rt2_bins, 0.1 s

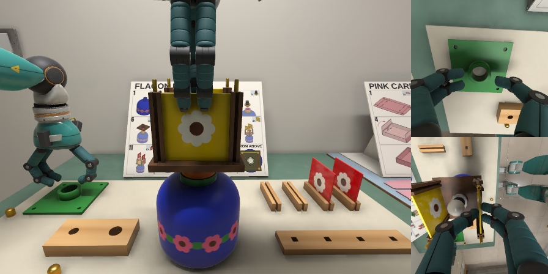R 435 13 260, -7 1 -100, -100 -1 7, 2, tips 0 -9 146, 12 10 146, -12 9 147. L 599 313 49, 0 0 -100, 0 -100 0, 48, tips 0 34 130, 12 -32 131, -12 -32 131. Base. Head 0 17. Camera 199 0 283, 96 0 -30, 0 -100 0

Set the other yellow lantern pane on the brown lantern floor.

0 129 127 137 128 128 125 239 128 126 128 128 129 128 128 129 128 128 128 128 128 128 128 157 128 128 128 128 128 128 128 128 128 128 128 128 128 128
